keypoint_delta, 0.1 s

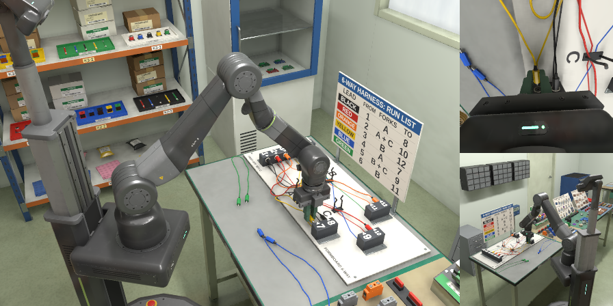R 228 1005 1081, 0 100 0, 92 0 38, 13. Base. Camera 1054, -2 56 83, 100 4 0

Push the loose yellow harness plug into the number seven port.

R500500499513499505489499495 B500500500
